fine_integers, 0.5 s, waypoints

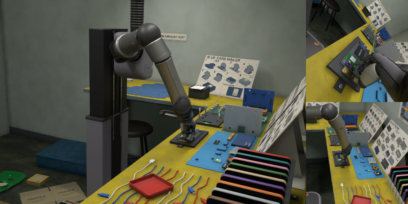R 389 -159 23, -1 0 -100, 6 100 0, 0, tips 14 34 90, 16 42 91, 6 37 57, -8 35 51. Base. Camera 831 -1435 515, -42 88 -24, 90 44 4
38878,-15940,2266,-908,-31349,-32,0,1440,3360,9036,1633,4243,9145,576,3691,5738,-800,3479,5107,0,0,0

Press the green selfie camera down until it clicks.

38827,-16024,656,-907,-31358,-33,0,1534,3633,8833,1677,3859,8878,576,3691,5538,-900,3479,4907,3,0,0
